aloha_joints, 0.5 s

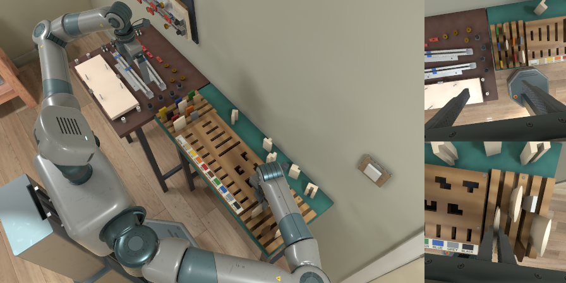R joints 84 53 -92 121 -97 85 -111, 507 -263 37, 0 1 -100, -1 -100 -1, 10. L joints 112 75 -84 124 -69 109 -127, 418 412 273, 0 0 -100, 0 -100 0, 128. Torso joints 721. Base. Camera 144 -550 1200, 28 46 -84, 80 -60 -6
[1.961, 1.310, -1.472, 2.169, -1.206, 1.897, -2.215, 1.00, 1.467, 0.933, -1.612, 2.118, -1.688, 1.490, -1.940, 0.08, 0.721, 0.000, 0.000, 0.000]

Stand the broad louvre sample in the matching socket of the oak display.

[1.960, 1.310, -1.473, 2.168, -1.207, 1.897, -2.217, 1.00, 1.550, 0.847, -1.555, 2.104, -1.583, 1.572, -1.875, 0.00, 0.721, 0.000, 0.000, 0.000]
